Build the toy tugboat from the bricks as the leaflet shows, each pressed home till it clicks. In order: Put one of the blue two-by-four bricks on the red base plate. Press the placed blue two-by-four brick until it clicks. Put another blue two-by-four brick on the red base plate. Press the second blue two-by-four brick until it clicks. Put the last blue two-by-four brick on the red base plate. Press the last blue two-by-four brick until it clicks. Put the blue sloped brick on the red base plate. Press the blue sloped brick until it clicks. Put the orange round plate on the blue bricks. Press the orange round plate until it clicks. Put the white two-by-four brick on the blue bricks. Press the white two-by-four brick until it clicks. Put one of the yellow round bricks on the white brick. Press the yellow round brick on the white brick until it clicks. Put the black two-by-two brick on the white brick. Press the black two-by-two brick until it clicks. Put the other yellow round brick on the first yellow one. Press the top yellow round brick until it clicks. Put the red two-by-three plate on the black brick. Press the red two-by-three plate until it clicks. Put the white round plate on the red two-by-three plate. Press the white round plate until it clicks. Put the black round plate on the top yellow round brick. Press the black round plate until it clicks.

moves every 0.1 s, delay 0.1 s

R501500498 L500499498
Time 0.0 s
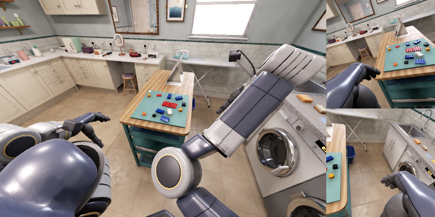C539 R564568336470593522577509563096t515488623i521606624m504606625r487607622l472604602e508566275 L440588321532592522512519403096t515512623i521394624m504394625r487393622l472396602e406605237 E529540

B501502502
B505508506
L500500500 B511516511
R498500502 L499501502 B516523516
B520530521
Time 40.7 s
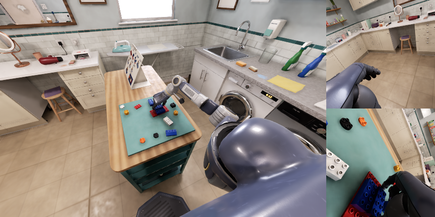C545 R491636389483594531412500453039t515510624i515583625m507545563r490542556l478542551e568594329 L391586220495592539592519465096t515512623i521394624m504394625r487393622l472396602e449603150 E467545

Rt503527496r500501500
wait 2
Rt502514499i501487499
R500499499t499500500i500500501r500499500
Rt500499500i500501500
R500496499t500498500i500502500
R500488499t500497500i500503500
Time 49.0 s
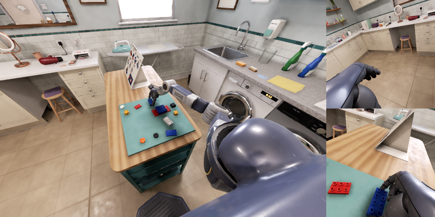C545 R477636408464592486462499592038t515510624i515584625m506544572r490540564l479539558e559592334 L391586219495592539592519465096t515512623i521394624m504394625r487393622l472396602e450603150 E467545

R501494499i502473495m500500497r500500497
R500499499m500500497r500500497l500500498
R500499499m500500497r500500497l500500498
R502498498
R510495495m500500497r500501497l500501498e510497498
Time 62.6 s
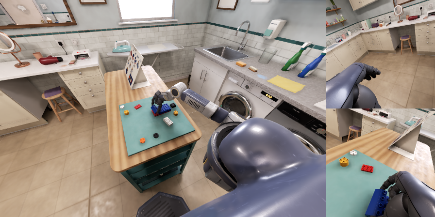C545 R486631381468593484452499588039t515510624i515583625m506545563r490543556l478541550e578596321 L391586220495592539592519466096t515512623i521394624m504394625r487393622l472396602e450603150 E467545

R499513501500504500500
R501507500
hold
hold
R502500499501500500500
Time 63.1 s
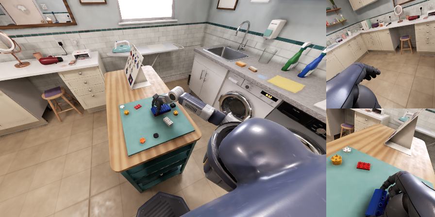C545 R485636383468594485457499590039t515510624i515583625m506545563r490543556l478541550e576599321 L391586220495592539592519466096t515512623i521394624m504394625r487393622l472396602e450603150 E467545

R503501499502499500500
R503504499
R501505499
R501503499
R500502499
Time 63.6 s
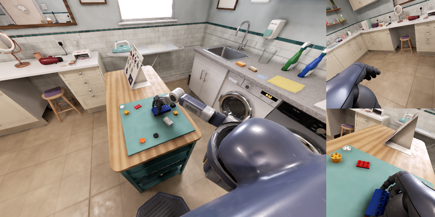C545 R486637383468594487456498590039t515510624i514583625m506545563r490543556l478541550e577600320 L391586220495592539592519465096t515512623i521394624m504394625r487393622l472396602e449603151 E467545

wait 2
R500501499t501521497i502480497
R500500499t500507500i501493500
R500499499t500499500i500501500
R500497499t500498500i500502500
R500488498t500497500i500503500
R500480498t500496500i500504500
R501485499t500496500i500504500m500499505r500498504l501498502
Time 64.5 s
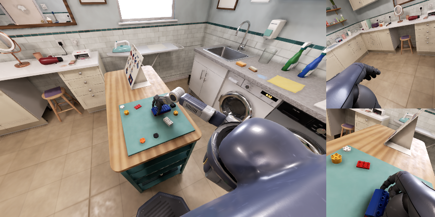C545 R486635383468594487456498590043t515508624i514586625m506545563r490543556l478541550e577599320 L391586220495592539592519465096t515512623i521394624m504394625r487393622l472396602e450603150 E467545

Ri500502500m500499506r500499504l500498505
R500499499t500499500m500500506r500498507l500499504
Rm500500506r500500504l500499506
Rt500504500i501495500m500499506r500499506l501500505
Rt500512500i501488500
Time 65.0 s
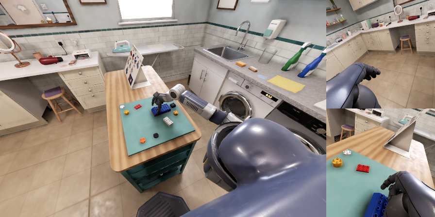C545 R486632383468594487456498590048t515504624i514589625m506544570r490541562l478539556e577598321 L391586220495592539592519465096t515512623i521394624m504394625r487393622l472396602e450603150 E467545

Ri500488500m500500502
R501500499t500511500i500488500
Rt500509500i500488500e502498500
R501500500t500509500i500488500
Rt500509500i500495500
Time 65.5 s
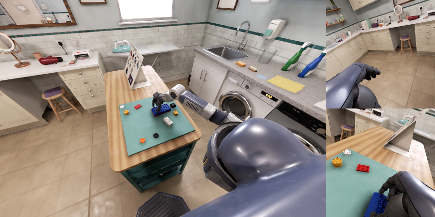C545 R486632383468594487456498590025t515518625i515572625m506544574r490540566l479539559e578598321 L391586220495592539592519466096t515512623i521394624m504394625r487393622l472396602e450603150 E467545

R500500499t500506500i500497500
Rt501507498i501491498m500500499r500500499l500500499
R500500499t500502500i500497500m500500501r500499500l500499500
Rt501508498i501493498m500500499r500500499
R501500499500501501500t501518495i502485495m500500497r500500497l500500498
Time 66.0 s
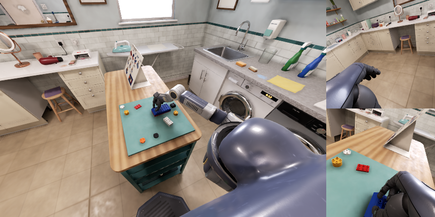C545 R486632383468594487456498590009t515529624i516562625m506543574r490540566l479539559e578598321 L391586220495592539592519466096t515512623i521394624m504394625r487393622l472396602e450603150 E467545

R501500499t500501500i500499500m500501500r500501500l500501500
R500500499t500506499i501494499m500500499r500500499l500501499
Rt499490503i498511503m500500502r500500502l500500502
hold
R501501500t499493502
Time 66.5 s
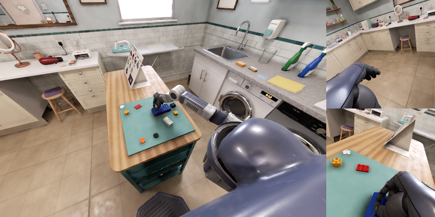C545 R486633383467593487457497590000t516537623i517555623m506544573r490540565l478539558e577598320 L391586220495592539592519466096t515512623i521394624m504394625r487393622l472396602e450603150 E467545

R501505500l501500500
R501508499
R501510499
R501514499
R501518500500500499500t500498500
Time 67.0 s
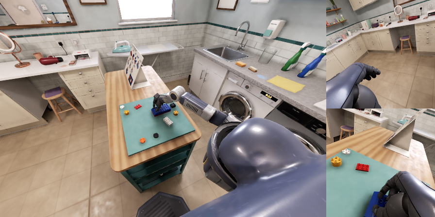C545 R486634384466593487457497590007t515531624i515562625m506544574r490540566l479539560e577599320 L391586220495592539592519466096t515512623i521394624m504394625r487393622l472396602e449603151 E467545

R501521500i499503501
R501520500t497496501
R500517500t495494502
R499505499t494494502i499504501e501497502
R499492499t493493502e502491506
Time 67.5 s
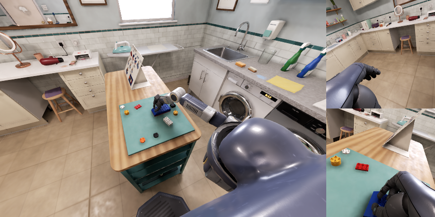C544 R486635385466593489457495590005t519533623i516562625m506544574r490540566l479539559e577601320 L391586220495592539592519466096t515512623i521394624m504394625r487393622l472396602e449604152 E467545

R499485499t493492502
R500483498t498497500i500501500
R500489498t502502500i500499500
R500496498t503503499
hold
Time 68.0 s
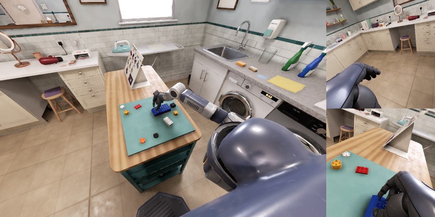C545 R486629383467594487457497590012t513527625i515565626m506544574r490540566l479539559e578597321 L391586220495592539592519465096t515512623i521394624m504394625r487393622l472396602e449603150 E467545

hold
hold
Rt500496501i499506501
Rt500483503i499519502
Rt500470501i499530500
